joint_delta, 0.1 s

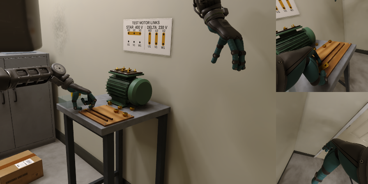R joints 106 -6 -127 50 -76 100 -39, 629 -67 277, 3 3 -100, -7 -100 -3, 96, tips 15 -12 123, 21 106 124, 4 106 125, -13 107 122. L joints -33 15 38 107 75 -69 -50, 297 433 4, 5 -32 -95, -96 26 -14, 16, tips 18 -25 107, 17 -69 108, 6 -43 74, -10 -40 66. Torso joints 359. Base. Camera 31 -580 370, 46 85 -26, 88 -47 2

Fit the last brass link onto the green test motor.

L501499498498498503497500t500500500m500500500r500500500 B500500500
